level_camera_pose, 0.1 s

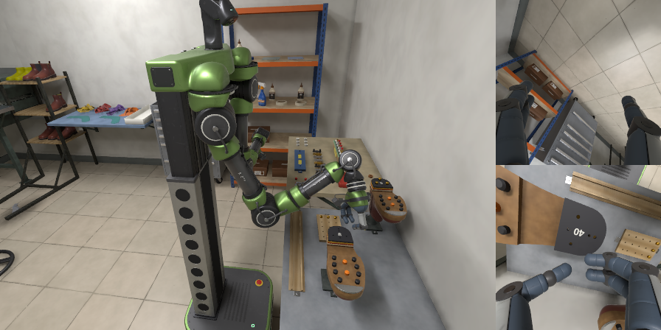R 348 656 724, 0 100 0, -21 0 98, 17, tips 0 -17 130, 12 16 131, -12 17 131. L 21 818 1534, 6 88 48, -79 33 -51, 126, tips 0 75 145, 12 -74 147, -12 -74 147. Base. Camera 1703, -2 48 88, 100 3 0
R587664431500600500479500598017t500500500i500500500m500500500 L505705633506588548421533449126t500500500i500500500m500500500 B500500500

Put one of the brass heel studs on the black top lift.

R591668448500600500469500595017i500499499 L505705634506588547421533448126
